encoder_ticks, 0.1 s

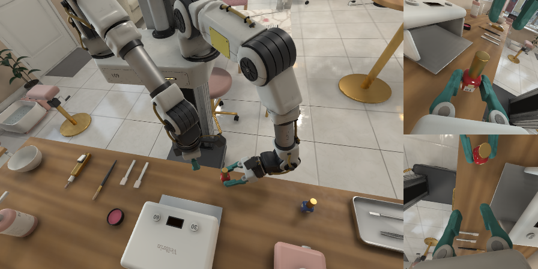R joints -47 59 9 79 -11 43 124, 356 210 906, 0 0 -100, 90 43 0, 34. L joints 45 85 -8 82 -115 -82 -172, 357 310 822, 35 -87 -35, -93 -37 0, 29. Torso joints 748. Camera 616 365 1408, -56 -25 -79, -25 96 -12
1516,2721,2146,2946,1924,2533,3454,34,2563,3017,1956,2985,736,1115,92,29,748

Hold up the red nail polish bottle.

1516,2719,2147,2947,1924,2533,3454,34,2501,3007,1987,3015,682,1144,79,0,748
